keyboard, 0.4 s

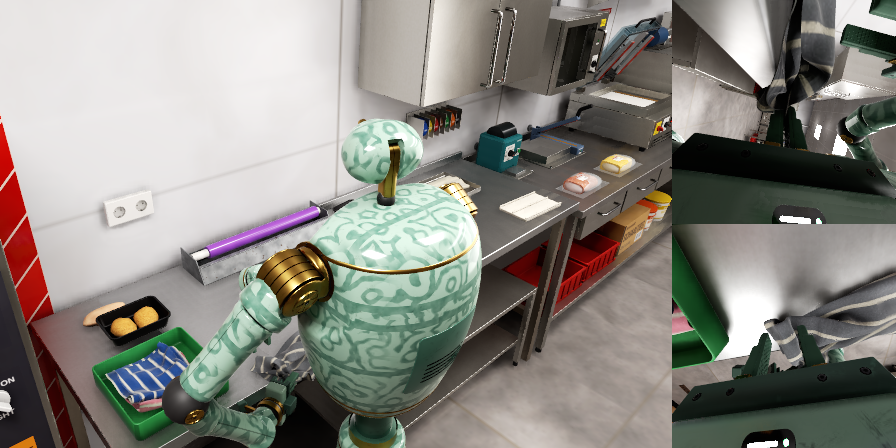R -180 1028 1182, 0 100 -1, 73 0 68, 38. L -84 1087 1114, 37 8 93, 4 -100 8, 4. Base. Camera 1105, 1 48 88, 100 -3 0

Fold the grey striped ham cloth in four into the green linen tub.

R> a3 f21 s1 L> z2
